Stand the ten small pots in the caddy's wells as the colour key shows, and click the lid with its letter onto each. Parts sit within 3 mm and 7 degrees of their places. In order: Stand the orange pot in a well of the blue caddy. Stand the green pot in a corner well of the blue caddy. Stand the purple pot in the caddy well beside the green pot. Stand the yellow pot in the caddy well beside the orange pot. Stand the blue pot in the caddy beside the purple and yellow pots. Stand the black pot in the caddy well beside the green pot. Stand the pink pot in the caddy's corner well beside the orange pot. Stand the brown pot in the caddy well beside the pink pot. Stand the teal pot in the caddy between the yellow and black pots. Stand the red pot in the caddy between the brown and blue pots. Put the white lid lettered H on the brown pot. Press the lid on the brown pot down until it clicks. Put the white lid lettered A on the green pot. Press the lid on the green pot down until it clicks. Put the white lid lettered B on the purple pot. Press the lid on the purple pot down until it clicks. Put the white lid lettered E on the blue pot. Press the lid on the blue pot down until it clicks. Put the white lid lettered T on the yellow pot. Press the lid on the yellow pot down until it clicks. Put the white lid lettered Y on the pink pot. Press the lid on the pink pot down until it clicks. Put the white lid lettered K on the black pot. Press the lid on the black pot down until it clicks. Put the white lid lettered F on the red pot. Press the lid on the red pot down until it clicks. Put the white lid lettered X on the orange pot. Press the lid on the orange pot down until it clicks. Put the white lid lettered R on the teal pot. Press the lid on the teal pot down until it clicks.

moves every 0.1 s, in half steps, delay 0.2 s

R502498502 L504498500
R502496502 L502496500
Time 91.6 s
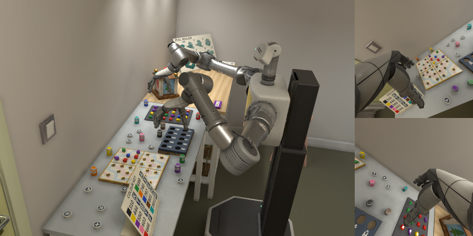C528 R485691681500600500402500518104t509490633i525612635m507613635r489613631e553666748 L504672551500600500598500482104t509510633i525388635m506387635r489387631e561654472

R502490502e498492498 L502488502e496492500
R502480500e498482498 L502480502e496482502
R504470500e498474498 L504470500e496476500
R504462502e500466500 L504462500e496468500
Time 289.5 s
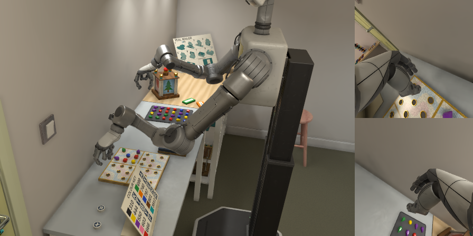C528 R462687686499600500402500518039t514523634i525578635m507578636r489544571e564672710 L426730562496600500560502580039t514477634i525421636m507421636r489457571e512675526

L504500416500464498500e495494484
L508500416500464498500e495494480
L512502415500462498500e499496482
L514502415500462498500e499496486
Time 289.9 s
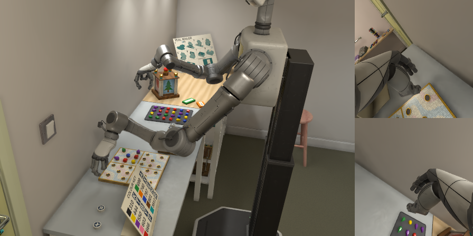C528 R462687686499600500402499518039t514523634i525578635m507578636r489544571e564672710 L426730544497600500535501594039t514477634i525421636m507421636r489457571e513675522

L514500415500464498500e499494486
L514500415500464500500e497494484
L516500417500462500500e495492486
L516502415500462498500e493490486
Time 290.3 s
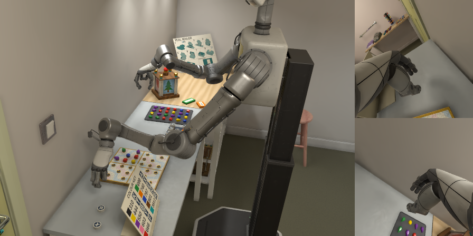C528 R462687686499600500402499518039t514523634i525578635m507578636r489544571e564671710 L429731528498600500511500599039t514477634i525421636m507421636r489457571e514674517

L516502407500464498500
L518502401500466498500
L520506399500472498500
L518508401500480500500
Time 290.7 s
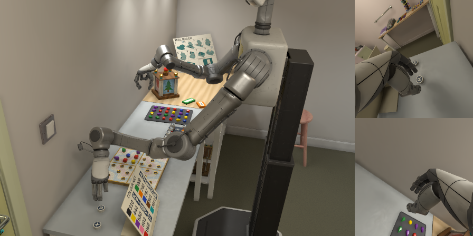C528 R462687686500600500402500518039t514523634i525578635m507578636r489544571e564672709 L432732506499600500480500598039t514477634i525421636m507421636r489457571e514673512

L516510415500488500500
L513510435498494500500
L508510460498498500500
L507506478
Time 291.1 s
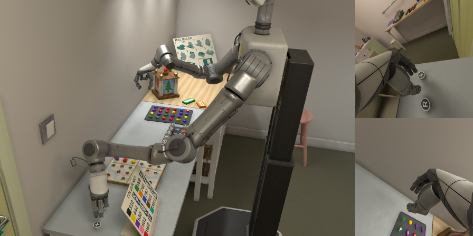C528 R462687686499600500402499518039t514523634i525578635m507578636r489544571e564672710 L435734486500600501467499594039t514477634i525421636m507421636r489457571e515671505

L504502492
hold
hold
hold
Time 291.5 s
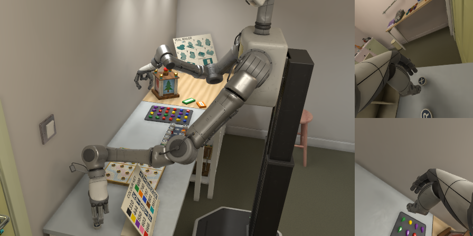C528 R462687686500600500402500518039t514523634i525578635m507578636r489544571e564672710 L436736482500600500467500594039t514477634i525421636m507421636r489457571e515671503

L504498500
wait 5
L502496502
hold
L502498502
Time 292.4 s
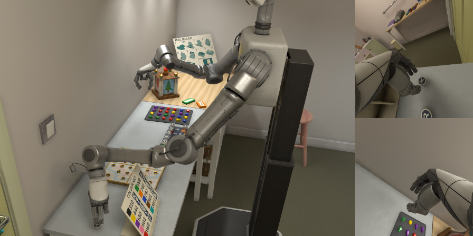C528 R462687686500600500402500518039t514523634i525578635m507578636r489544571e564672710 L436736482500600500467500594039t514477634i525421636m507421636r489457571e516671503

hold
hold
L502514496
L500532492e485492513
L500540492
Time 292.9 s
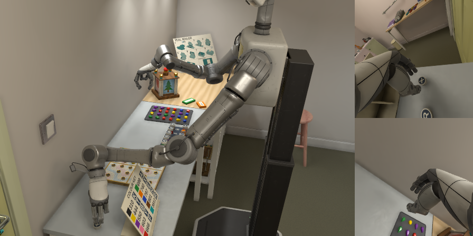C528 R462687686500600500402500518039t514523634i525578635m507578636r489544571e564672710 L436736482500600500467500594039t514477634i525421636m507421636r489457571e515671503

L500536494t500499500i500503500m500503500
L502526500t501495500i500506499m500506499
L504514502i500506499
L504506502t501496500i500505500m500505500
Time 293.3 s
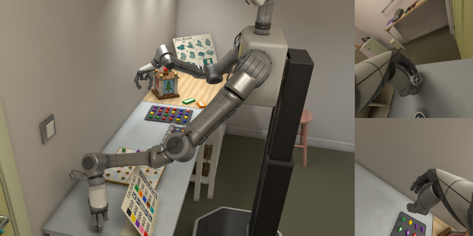C528 R462687686500600500402500518039t514523634i525578635m507578636r489544571e564672710 L435744481500600500467500594038t514477634i525422636m507422636r489457571e513670506

Lt501496500i500503500m500504500
Li500504500m500505500
Lt500501500i500499500m500505500
Lt500497500i500501500m500501500
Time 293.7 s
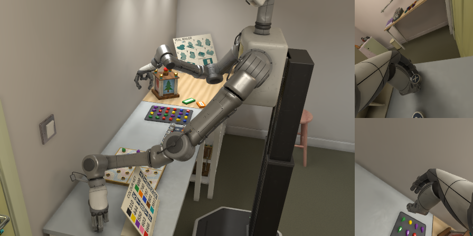C528 R462687686499600500402499518039t514523634i525578635m507578636r489544571e564672710 L435746481500600500467500594027t515472634i525429635m507429635r489457571e513670507

Lt501490498i500504499m500503498r500499498
Lt502483496i499507498m499505497r500500497
Lt501486496r500500497
Lt501489497i499505498m500504498r500500497
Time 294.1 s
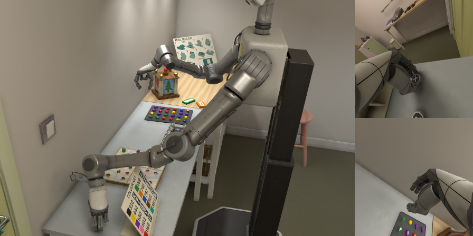C528 R462687686500600500402500518039t514523634i525578635m507578636r489544571e564672710 L435746481500600500467500594024t515471634i526429635m507431635r489456570e513671507

Lt500490498r500500497
L504490500t500490498i499506499r500500497
L504474500t500490498r500499497
L500454510t500489497r500499497
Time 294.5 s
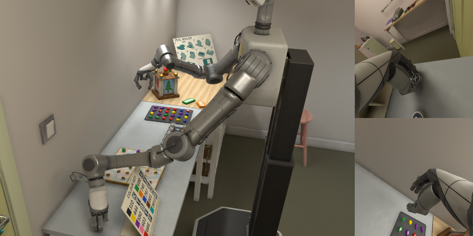C528 R462687686500600500402500518039t514523634i525578635m507578636r489544571e564672710 L436746481500600500467500594024t515470634i525429635m507431635r489456566e513671507

L495436528t500489497r500499497
L488438555500504500500t500487496m500505498
L484454583500512500500t501486496i499507498m500506498r500499498
L480472601500518500500t501485496i499509498m499507498e482498539
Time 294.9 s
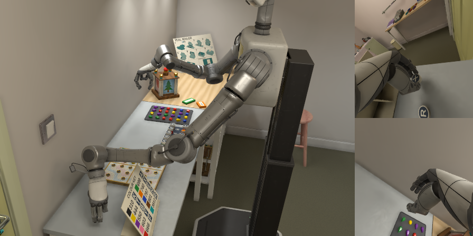C528 R462687686500600500402500518039t514523634i525578635m507578636r489544571e564672710 L435736485499600500467500594024t515470634i525429635m507431635r489455562e514671504

L479486607500526498500t500485496i499509497r500498499e482498543
L481492605500532498500t500485496e484500543
L480492599502534500500t500490498i499506499m500504499
L482492593502536500500t500490498i499505499
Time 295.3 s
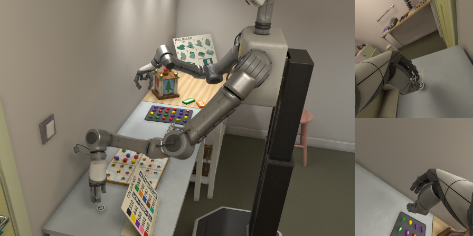C528 R462687686500600500402500518039t514523634i525578635m507578636r489544571e564672710 L431731503500600499479500598023t515469634i526429635m506431635r489454560e512671511

L484494591502538500500t500490497
L482494591500538502500t500490497i499506498
L482492591500536502500t500490497
L484492591502536500500t500490497e483490533
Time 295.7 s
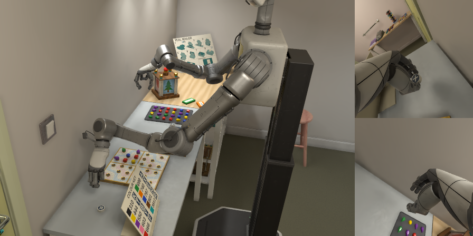C528 R462687686499600500402499518039t514523634i525578635m507578636r489544571e564672710 L426730527500600500510500599023t515470634i525429636m506431635r489453560e511672518

L486492591502536500500t499490497e483488531
L486492591502538502500t499489497
L492494592502538500500t500487497i499507498m500505498
L496492592500536500500t500485497i499508498m500506498
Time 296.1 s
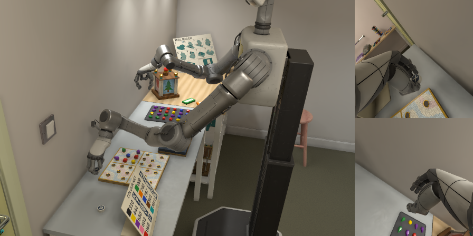C528 R462687686500600500402500518039t514523634i525578635m507578636r489544571e564671710 L422729547500600500537500593023t515470633i525429635m506431635r489453560e508671525

L502492592500536502500t500485496m500507497
L508492592502538502500t499490497i499506498m500504498
L514490589502538500500t499490497e495496524
L520490589502536500500t499489497e495496522
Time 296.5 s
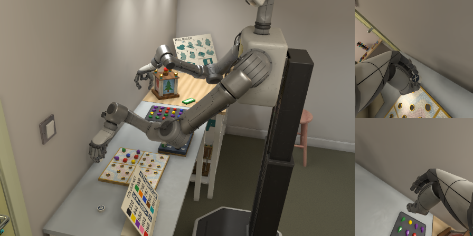C528 R462687686500600500402500518039t514523634i525578635m507578636r489544571e564672710 L421727567500600499561501579023t515469634i526429635m506431635r489453560e507670532

L526492587502536500500t499487497i499507498m500505498e499500520
L536492584502536500500t499489498i499506499m501504499e505504518
L542492582502538500500t499490498e507504514
L550492578500538500500t499490498m500504499e508506510
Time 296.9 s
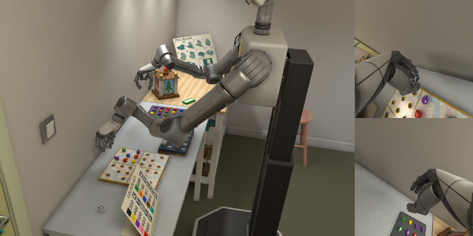C528 R462687686500600500402500518039t514523634i525578635m507578636r489544571e564672710 L425726587500600500580500559023t515470634i525430635m506431635r489453560e507671537

L555492572500536500500t499488497i499507498m500505498e510510508
L561492567502536500500t499487496e512512501
L567492565502536500500t499485496i499508498m500506498e512510497
L573492559502536500500t499484496
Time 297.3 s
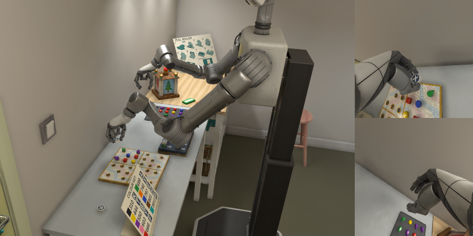C528 R462687686500600500402500518039t514523634i525578635m507578636r489544571e564672710 L436724604500600499594501535023t515470634i525430635m507431635r489453560e509672538

L576492553502538498500t499485496
L578492549500538498500t499485496
L580492544500536500500t499485495m499507497
L584494540502536498500t499485496e510508490
